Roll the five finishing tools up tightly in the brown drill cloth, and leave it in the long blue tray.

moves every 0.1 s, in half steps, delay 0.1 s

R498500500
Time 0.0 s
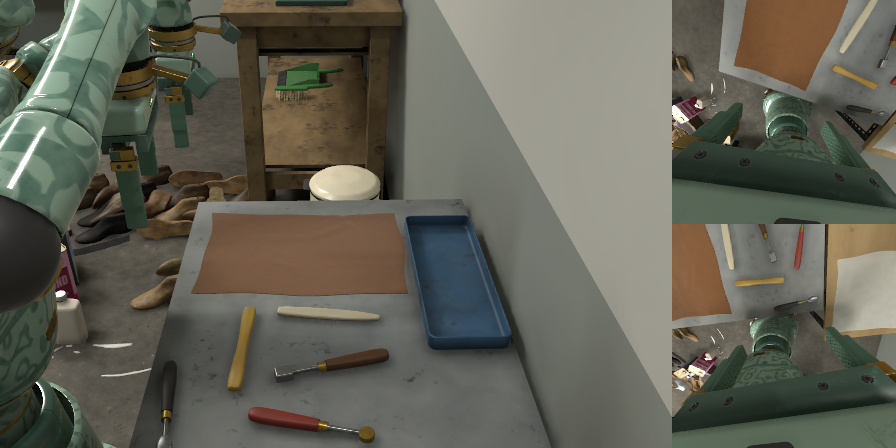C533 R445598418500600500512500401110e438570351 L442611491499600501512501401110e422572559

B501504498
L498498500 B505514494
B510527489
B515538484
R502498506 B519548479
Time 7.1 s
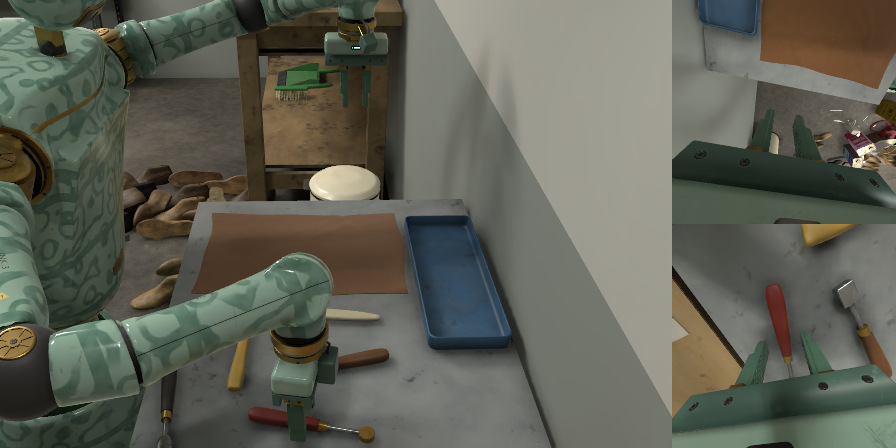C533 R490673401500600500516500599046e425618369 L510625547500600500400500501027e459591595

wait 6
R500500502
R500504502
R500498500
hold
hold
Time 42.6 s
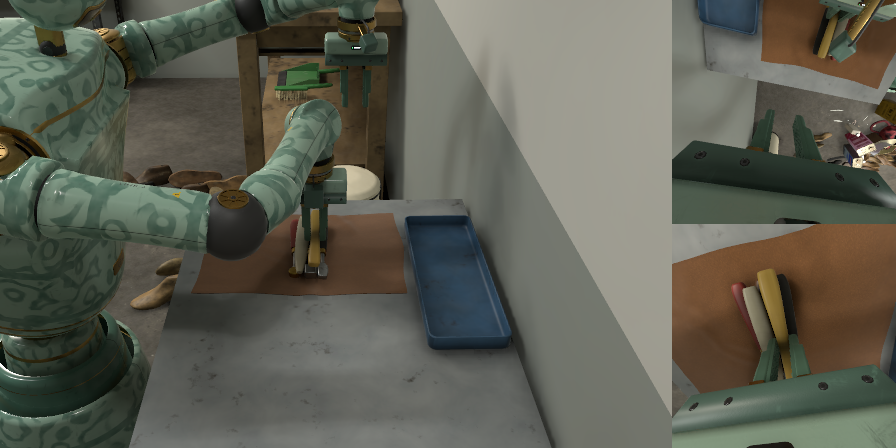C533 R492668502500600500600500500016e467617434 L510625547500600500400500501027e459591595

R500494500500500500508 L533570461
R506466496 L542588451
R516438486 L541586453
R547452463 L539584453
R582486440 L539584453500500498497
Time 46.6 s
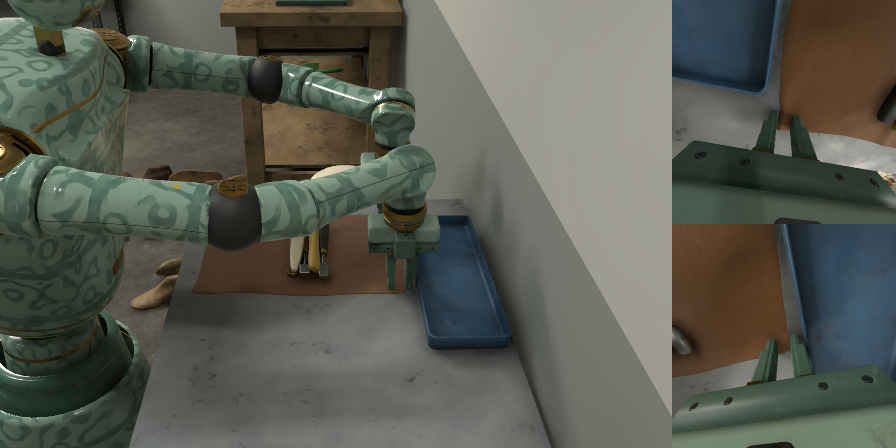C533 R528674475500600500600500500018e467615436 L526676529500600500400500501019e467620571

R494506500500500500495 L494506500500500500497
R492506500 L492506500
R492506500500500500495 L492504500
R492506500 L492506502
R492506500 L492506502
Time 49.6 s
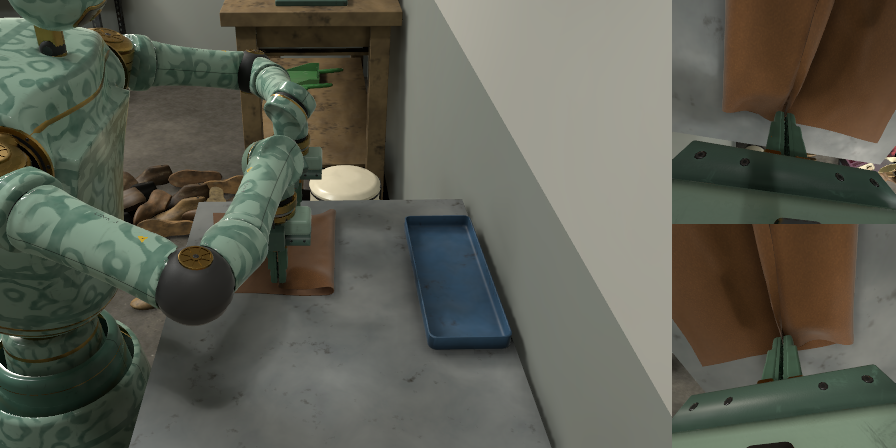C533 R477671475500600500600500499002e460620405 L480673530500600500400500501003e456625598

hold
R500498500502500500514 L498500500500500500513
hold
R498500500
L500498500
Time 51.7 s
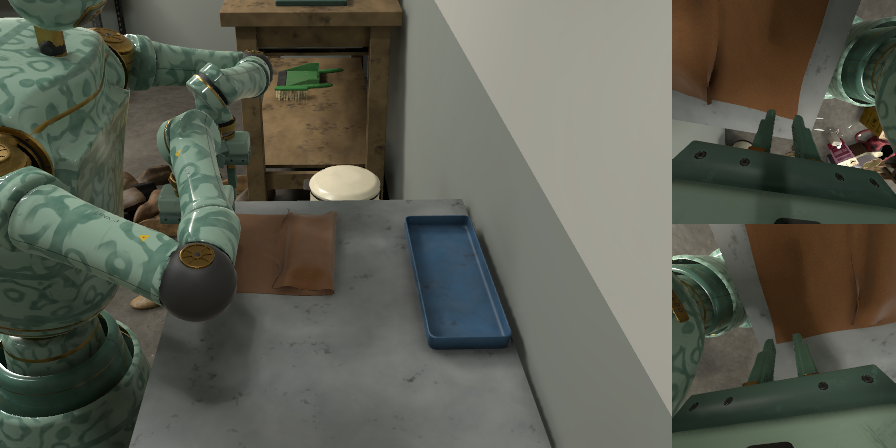C533 R446662477500600500600500498025e460620407 L447664528500600500400500501025e455626598

R498500502e486496496 L500500500e486496502
R498502502e482488493 Le482488505
Re480484491 L498502500e478482507
Re478482491 Le476480505
Re476480491 Le474480505
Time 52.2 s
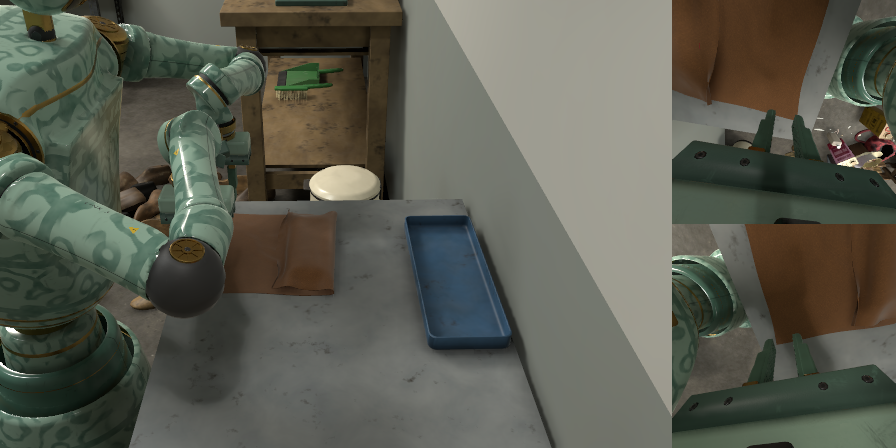C533 R447662477499600500600501498025e457618406 L447664528499600500400499501025e452624599

Re476478493 Le474478505
Re476478493 Le476476505
R498498500e478480495 L500498500e478478503
Re482482495 Le480482503
Re486484496 Le484484502
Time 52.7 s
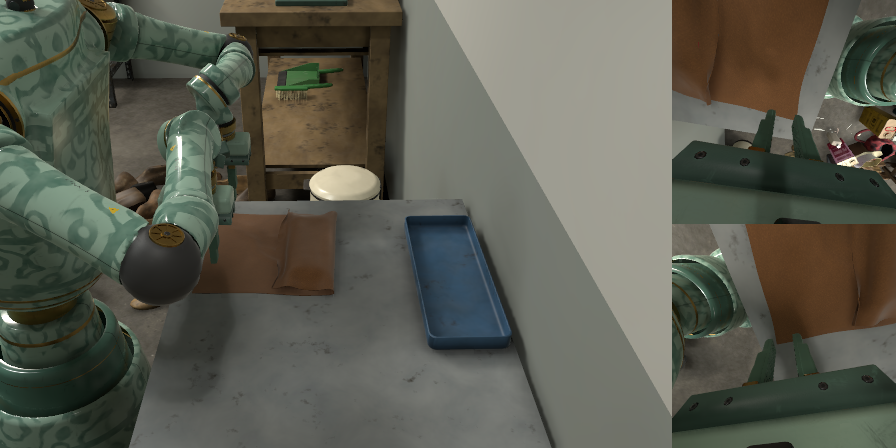C533 R446662477499600500600501498025e451612405 L447664528499600500400499501025e445618600

R500498500e490488498 L498498500e488488502
R500496500e494492498 L500496500
hold
hold
R488524492 L482526503
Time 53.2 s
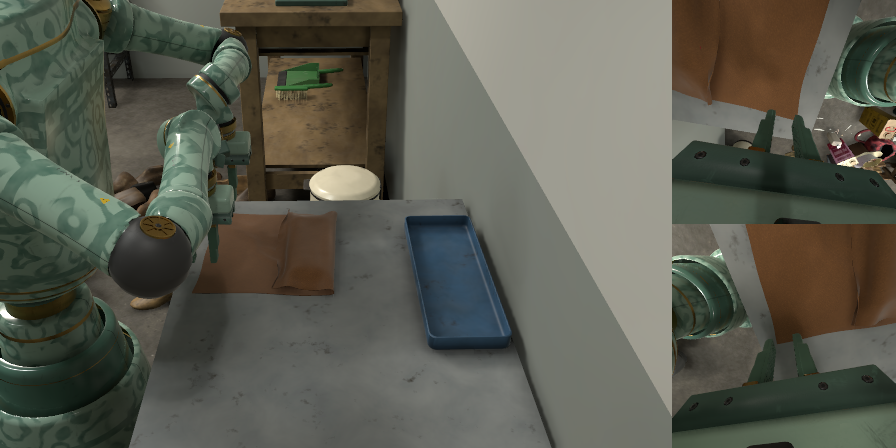C533 R446662477499600500600501498025e449609405 L447664528499600500400499501025e442615600

R478548485 L466550507
R480550489 L474552505
R492536498 L490538502
R500522500 L498522500
R500510500 L500510500
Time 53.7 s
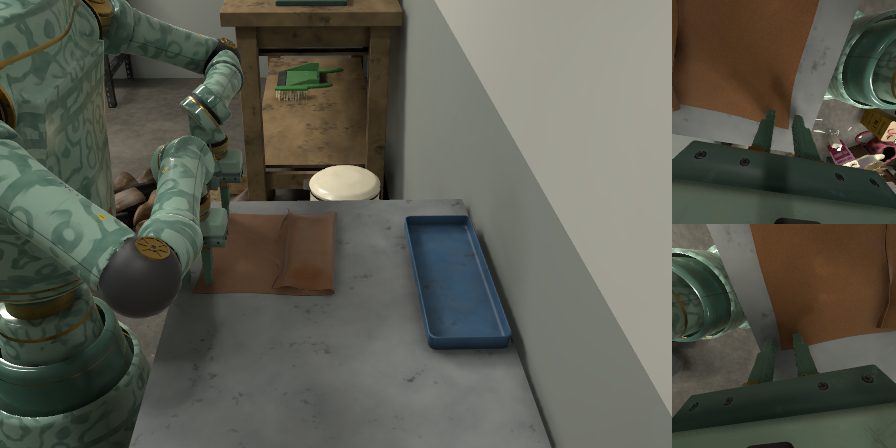C533 R443673475499600500600501498025e445615403 L442675529499600500400499501025e438621602

hold
hold
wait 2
R500500500 L500502500
R500502500
R498504500 L498504500
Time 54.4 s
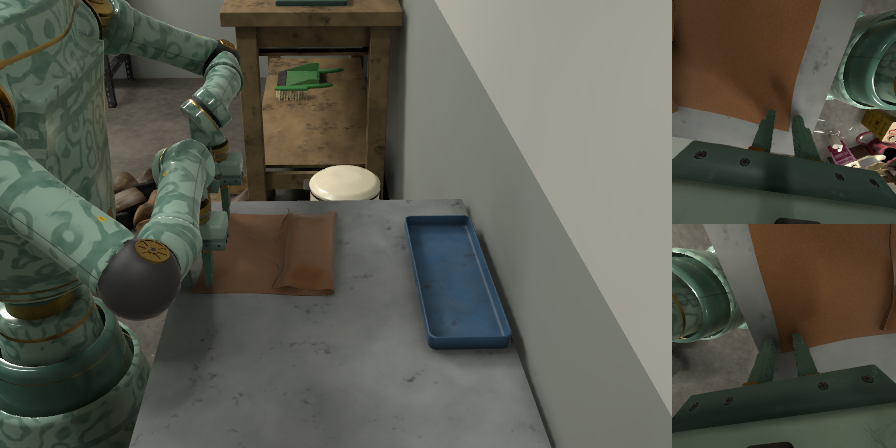C533 R444673475500600500600500498025e445616403 L442675529500600500400500501025e438621602

R498504500
R500504500
R500504500502500500493 L500502500500500500494
R502502500 L502502500
R504502500500500500494 L504502500500500502493
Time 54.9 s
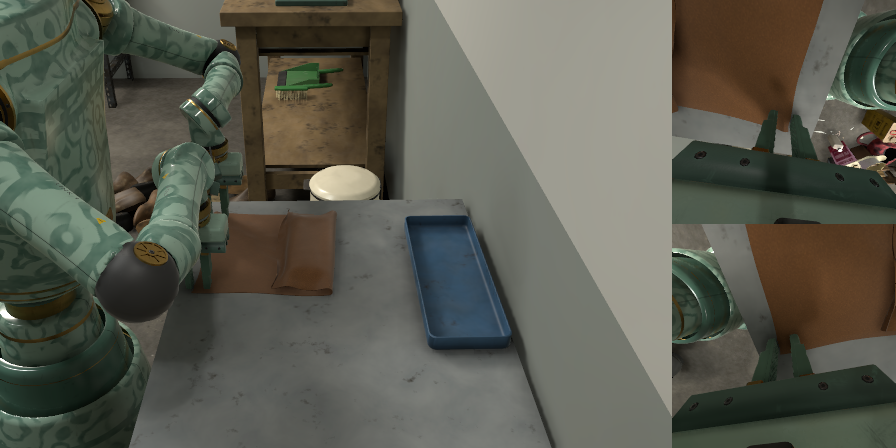C533 R444674475500600501600500498018e445616402 L442675529500600500400500501019e438621602

R506502500 L506502500
R506504500500500502495 L506504500500500500495
R508504500 L506504500
R506504500500500500495 L506504500500500500495
R508504500 L508504500
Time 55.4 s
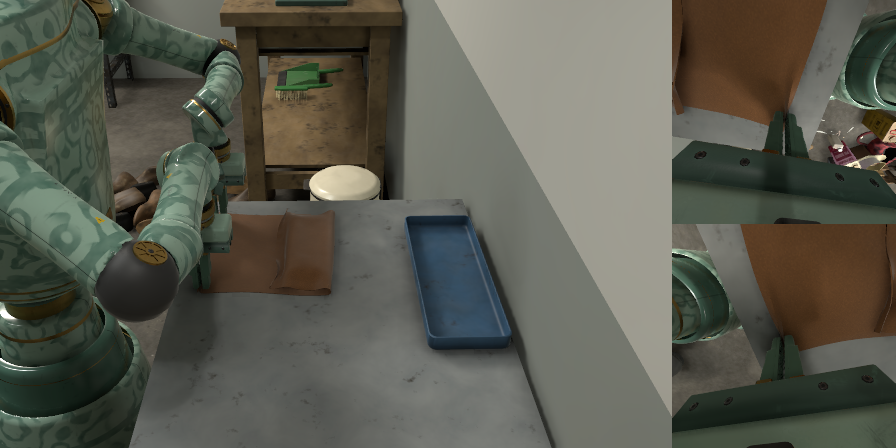C533 R445674475499600501600501498002e445616403 L443675529500600500400500501002e438621601

R506504498 L508504500
R504504498 L506504500
L504504500
R502504500
hold
R504498500 L504496500
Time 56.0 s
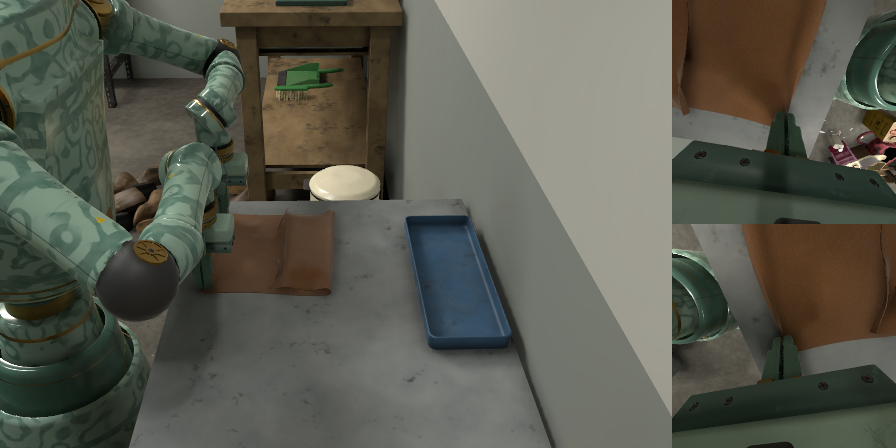C533 R446674475499600500600501498002e445616403 L445675529500600500400500501002e438621601

R512464498 L514462500
R524426497 L526424501
R544412497498500500500 L546412499
R560422500 L566422498
R578436500 L584434501
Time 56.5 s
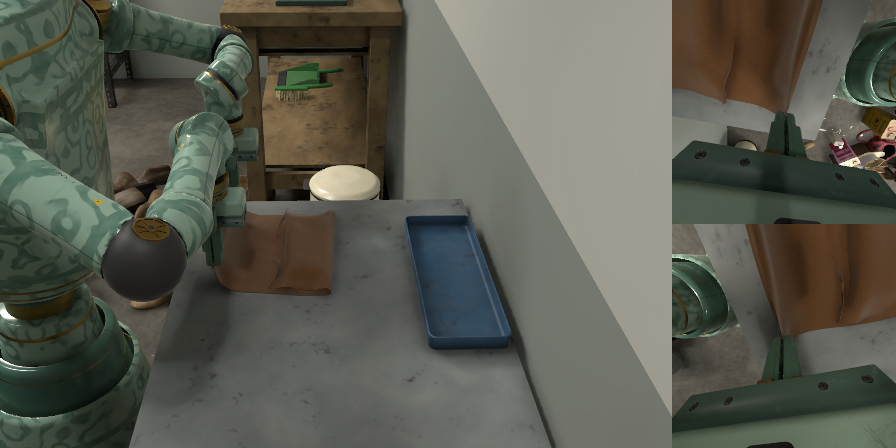C533 R453660475499600500600501498002e448608402 L452661529500600500400500501002e443614601

R588444499 L594444501
R594456499 L600456499
R600470499 L604468499
R602492499 L604492499
R600512499 L604516501
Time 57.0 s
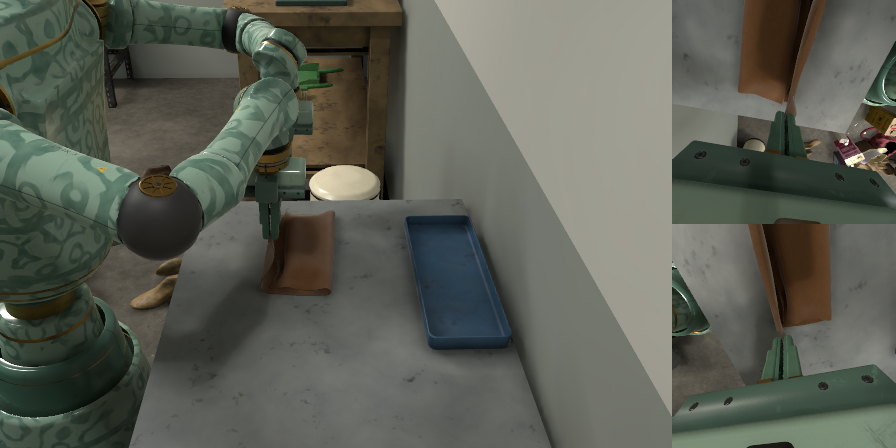C533 R478648474498600500600502498002e453597406 L479649528499600500400499501002e450602596

R592534499 L596536501
R584548499 L586550501
R574558498 L576560500
R566558500 L570558502
R560544500 L564540502
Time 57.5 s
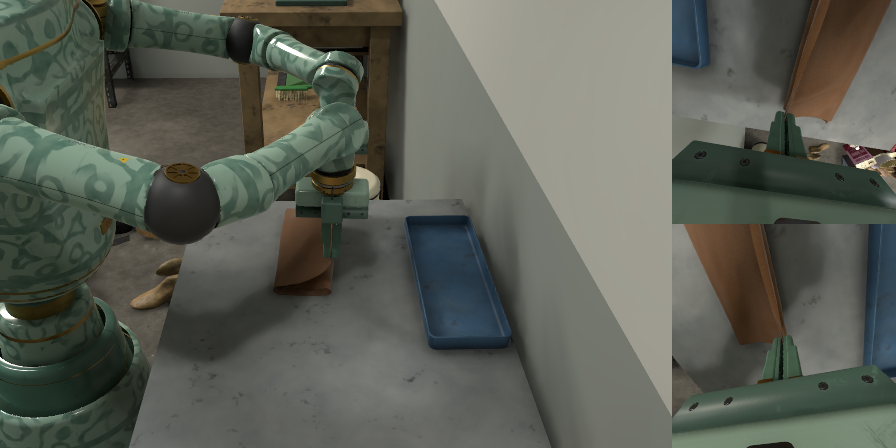C533 R501659474498600500600502498002e456599417 L502661528498600500400498501002e455604584

R556526500 L558520502
R556512498 L556508500
R556506498 L558506500
R554506500 L556506500500500498500
R550508500 L552508502
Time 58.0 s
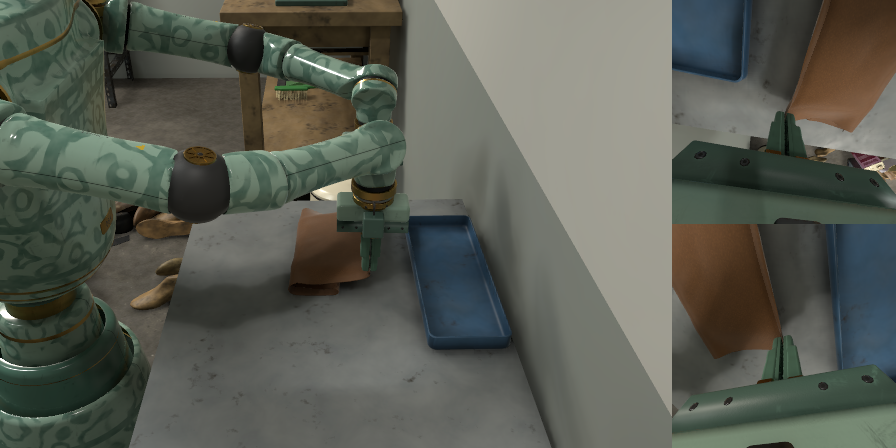C533 R516664474498600501600502498002e458601431 L518665528499600500400499501002e459604571

R540508499 L542508501
R532508499 L532506501
R524506499496500498500 L526506501
R510504498e486494576 L516504500
Re493498532
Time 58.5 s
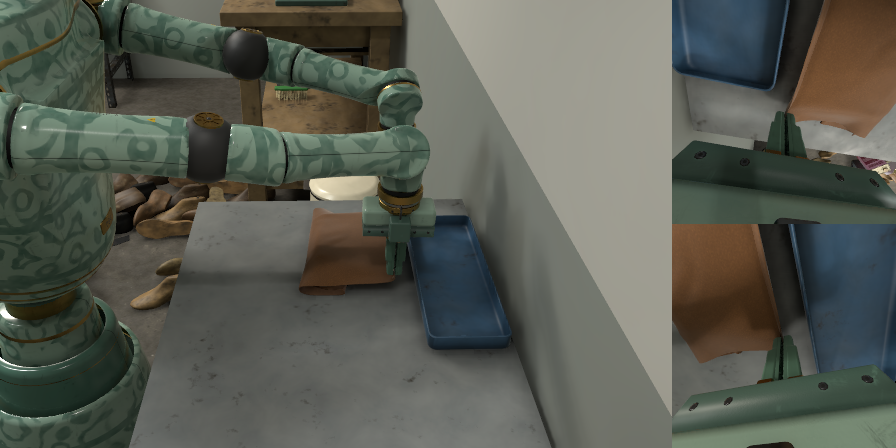C533 R525666474499600501600501498002e457599453 L528667528499600499400499501002e460601552

hold
hold
hold
hold
L502500502e497494474
L504500502e494488450
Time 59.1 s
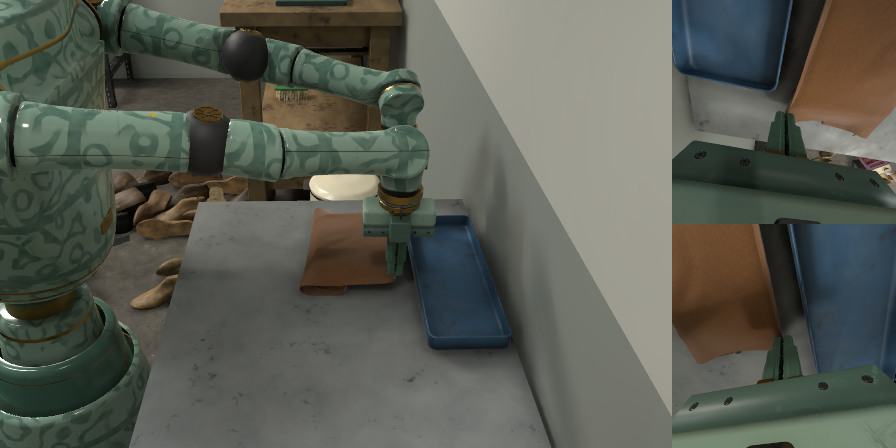C533 R525666474499600500600501498002e456599457 L528667528500600500400500501002e460600549

Le495490460
hold
hold
L498500502
hold
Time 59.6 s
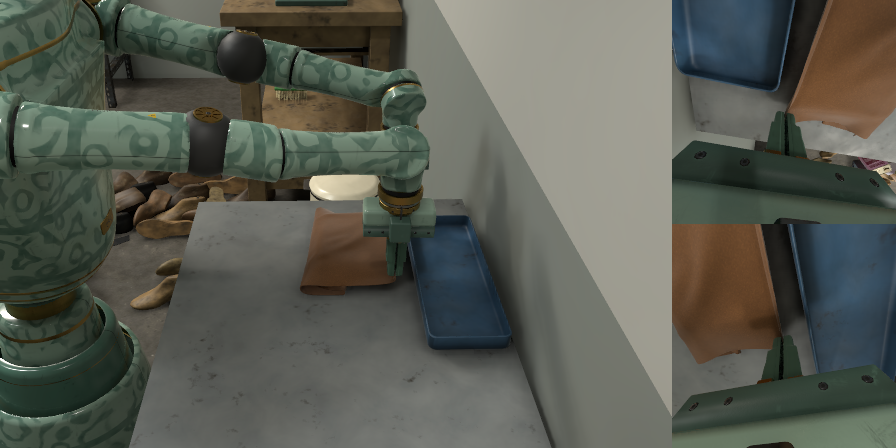C533 R525666474499600500600501498002e456599457 L529667528500600500400500501002e459598542

hold
hold
hold
hold
hold
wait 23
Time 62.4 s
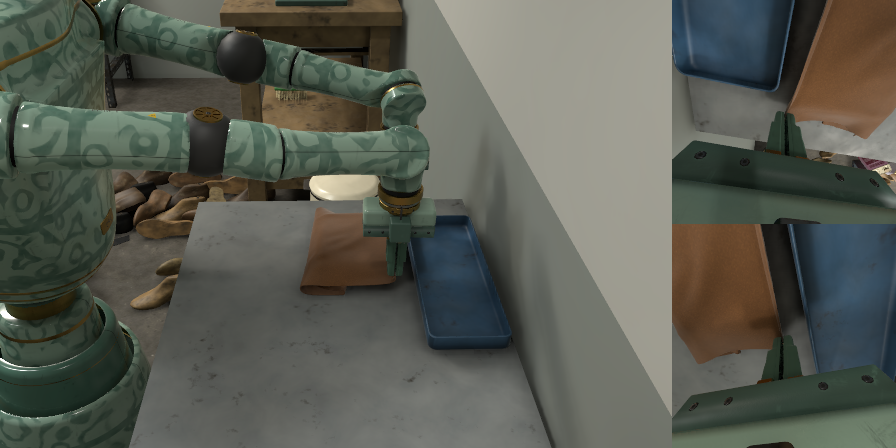C533 R525666474499600500600501498002e456599457 L529667528499600500400499501002e459598542

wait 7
R500500500500500500514 L500498500500500500514e502502514
R498496500500500500515e505502474 L498496500500500500515e505508534
R492482502e514500426 L494484500e504508562
R482468499e515494404 L486468500e506502576
R464470499502498500505e509496402 L472468499500500500505e501504588
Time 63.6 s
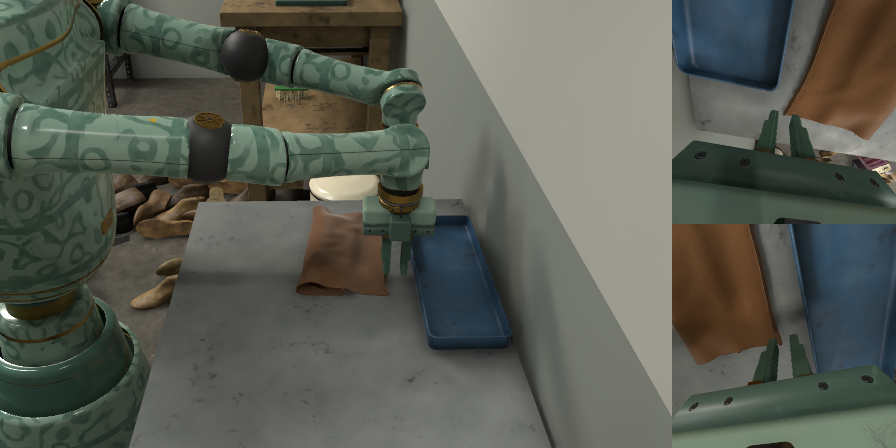C533 R525665474499600500600501498017e458599450 L529666528500600500400500501017e460600549

R442484502502498500500e499506398 L448484500
R424498502502500500505 L430498500500500500505
R416504501502500500500 L424502500
R416504499 L424502500
R438502500 L444502500
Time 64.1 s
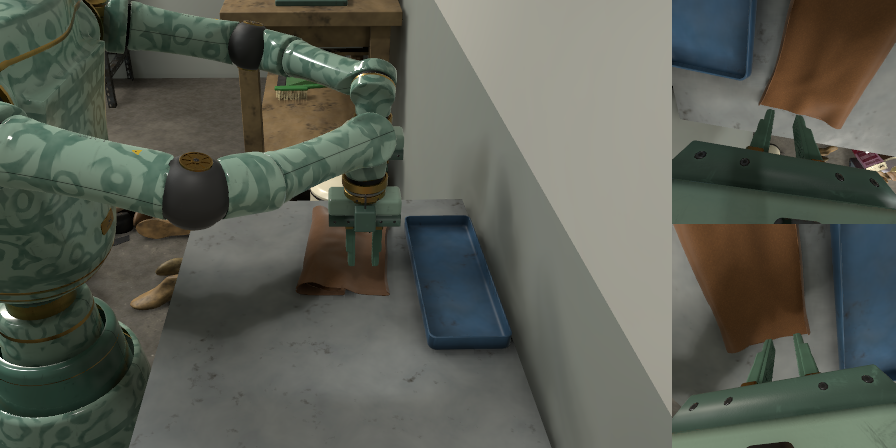C533 R510661474501600500600499499027e457601424 L515662528501600501400501501027e458603574

R468500501 L470502499
R488502502 L490500500
L496500500
hold
hold
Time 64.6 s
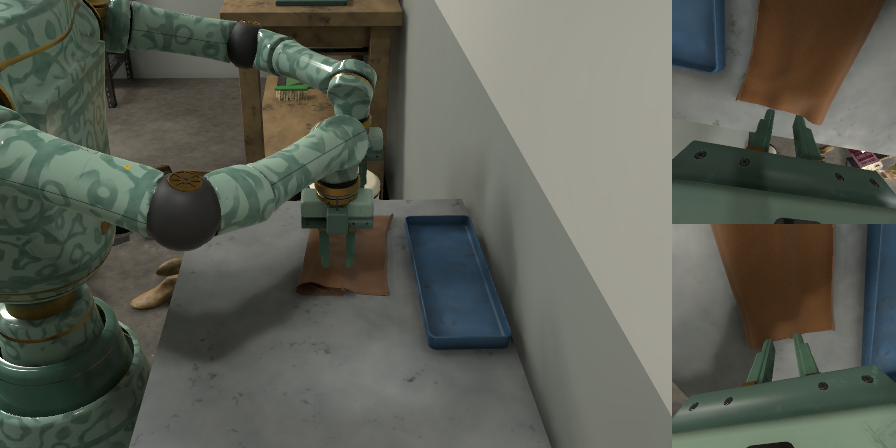C533 R502662474500600500600500499027e456602418 L507663528500600500400500501027e456605580

R498498502
R498496500 L500496498
Re504504496 Le504504504
Re508508494 L498496500e506510508
R500498500e510512492 Le510516512
Re512514490 Le512516512
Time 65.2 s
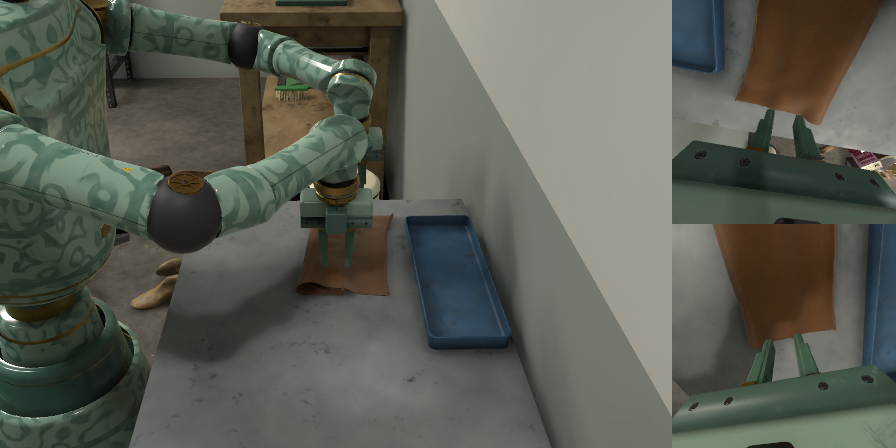C533 R501662474500600500600500499027e457603417 L507663528500600500400500501027e457606581

Re514518490 Le514518512
Re516518490 Le516518512
Re516520490 Le516520512
Re516520492 L498498500e516520510
Re514518494 Le514518508
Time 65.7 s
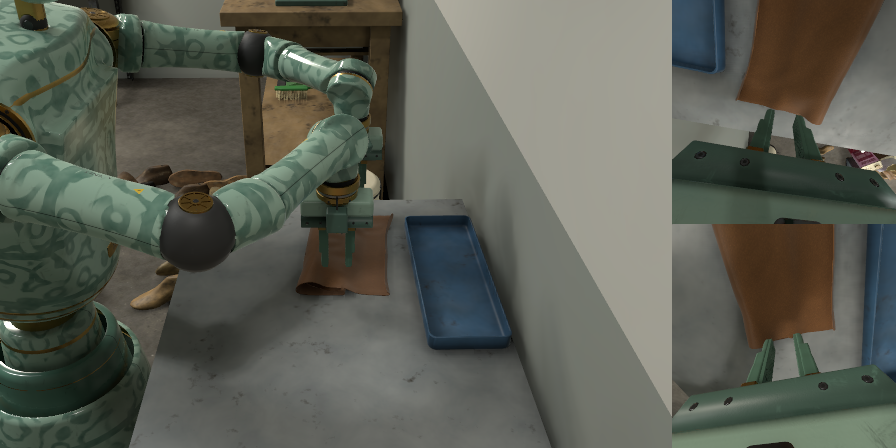C533 R501662474500600500600500499027e460608414 L507662528500600500400500501027e461611584

R500500500e512514494 L498500500e512516508
Re510512496 Le510514506
R498502500e508510498 L498502500e508510504
Re504506500 Le504506502
hold
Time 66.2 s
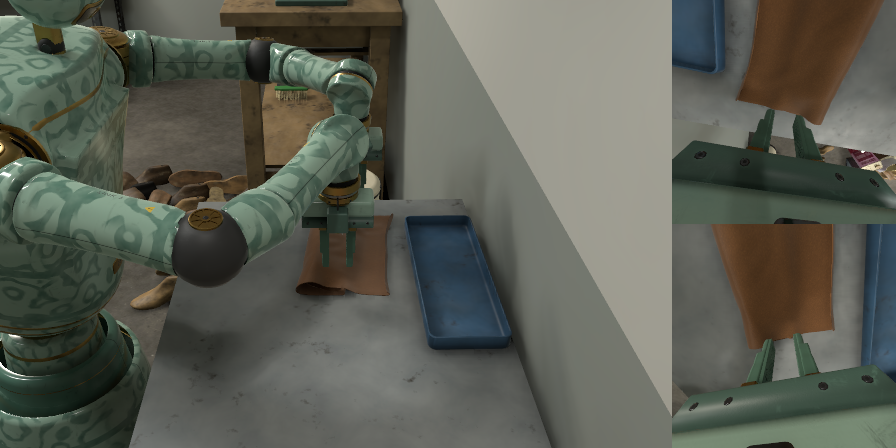C533 R502662474500600500600500499027e463612413 L508663528500600500400500501027e464615586

hold
hold
hold
R498526504 L496526498
R496548506498498500500 L492548498
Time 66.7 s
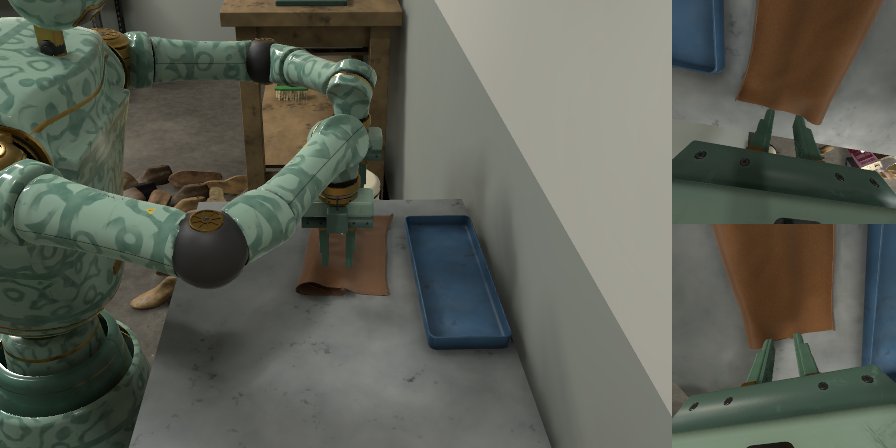C533 R502662474500600500600500499027e463612413 L507663528500600500400500501027e464615586

R496546504 L494546500
R498530502 L498530500
R498522500 L498524500
R498520500 L498522500
R498512500 L500512500
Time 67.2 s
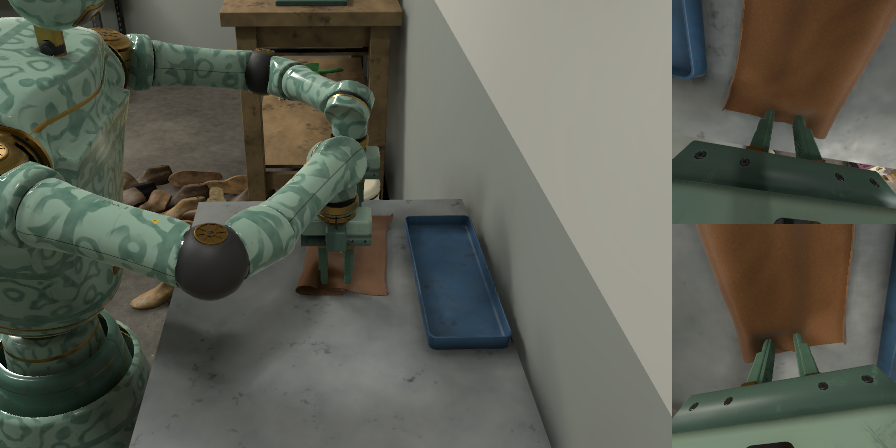C533 R501672475500600499600500500027e463618414 L506673528500600500400500501027e463621586

R500504500
L498500500
hold
R498500500
hold
R498502500 L500502500
R500504500 L500504500
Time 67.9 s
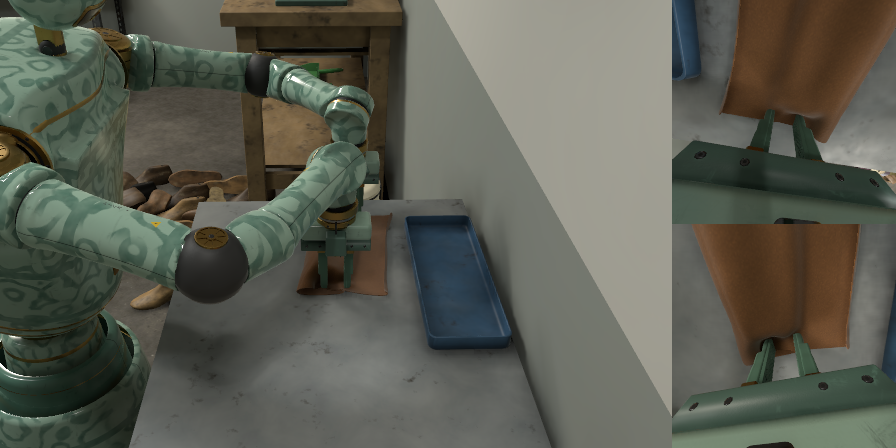C533 R501673475500600499600500500027e463619414 L506674528500600500400500501027e462622586

R500504500 L498506500
L498506500
R498504500
R500504500500500500490 L500504500500500500490
R502506500500500500490 L502504500500500500490
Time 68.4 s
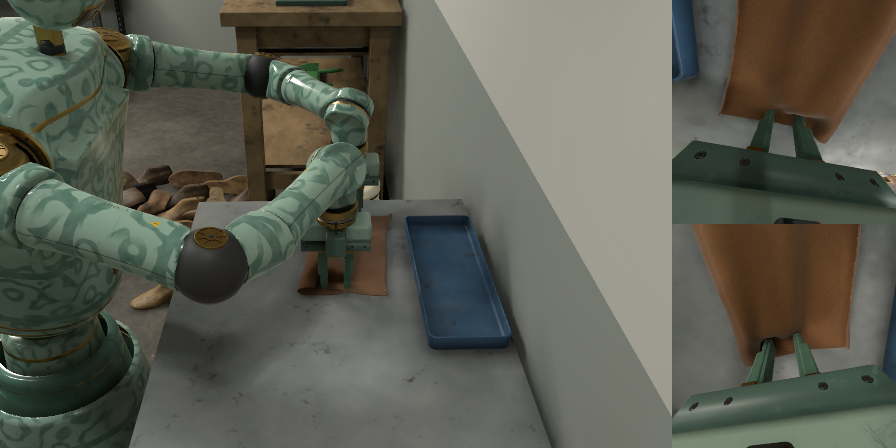C533 R501674475500600500600500500027e463619414 L506675528500600500400500501027e462623586

R506506500500500500495 L506504500500500500495
R506504498 L508504500
R506504498500500498493 L508504502502500498491
R508504500 L506504502
R506506500 L506506502500500500500
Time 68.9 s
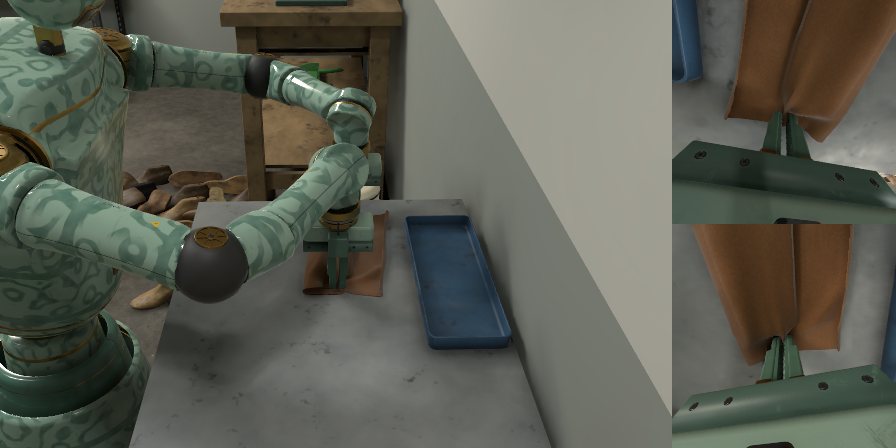C533 R502674475500600500600500500004e463619414 L507675528500600500400500501008e463623585

R506506500 L508506502
R506504500 L506504502
hold
hold
hold
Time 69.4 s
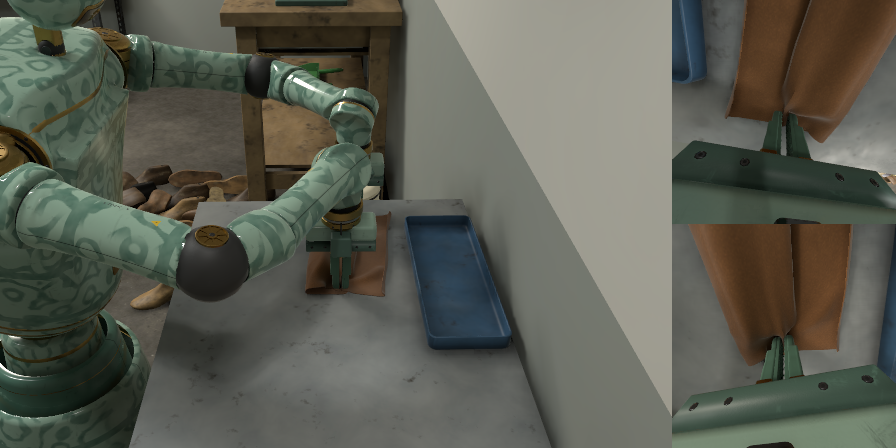C533 R503674475500600500600500500004e463619415 L508675528500600500400500501008e463623584

R502506498
R500498498 L500496500
R498478498 L498478502
R496458498 L496458502
R494444500500500500495 L492444500502500500495
R494442500 L494440500
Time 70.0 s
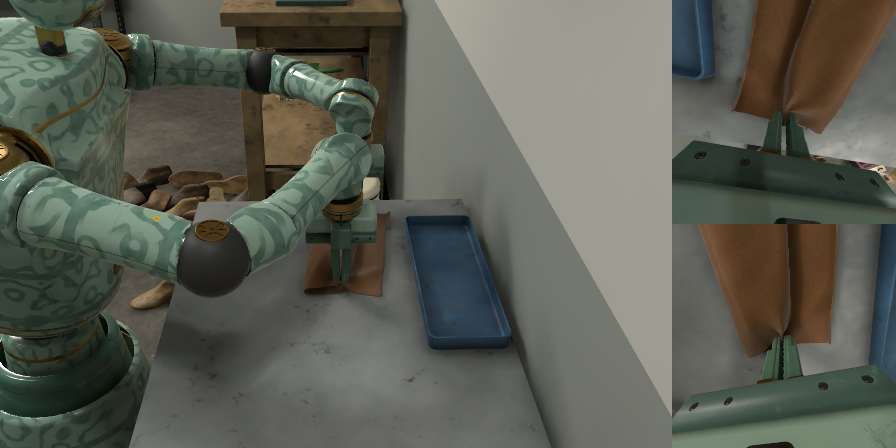C533 R503668475500600500600500500003e463616414 L508669528500600500400500501008e463620585

R500440500 L500438500500500500500
R506438500 L504436500
R510440500 L510436500
R512450498 L512448500
R508470500 L508468500
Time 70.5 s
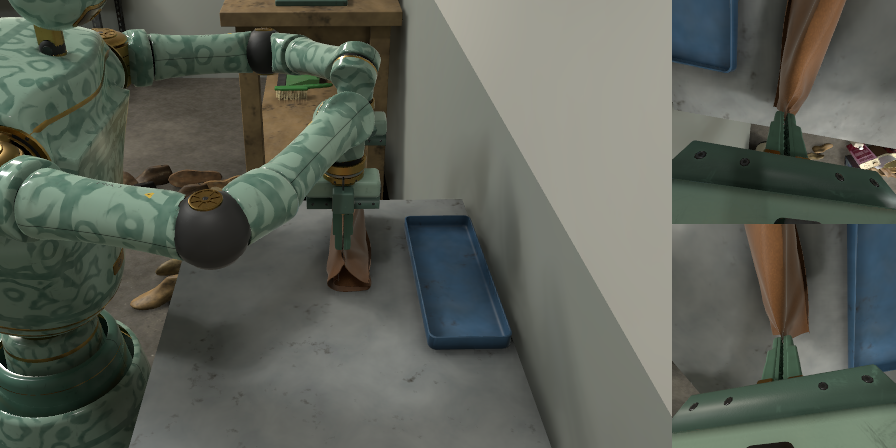C533 R504652475500600500600500500002e464606414 L510653528500600500400500501004e465610585

R504488500 L502486500
hold
L500496500
R498498500
hold
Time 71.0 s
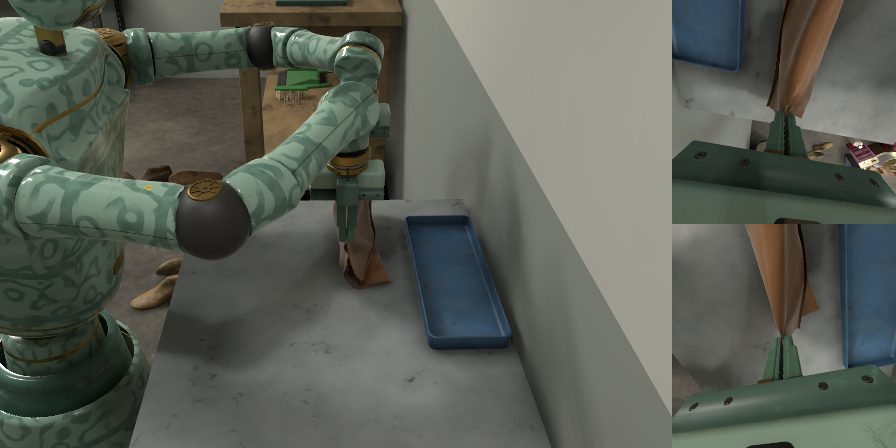C533 R505650475500600500600500500002e465604415 L510651528500600501400500501004e465607584

hold
hold
hold
hold
hold
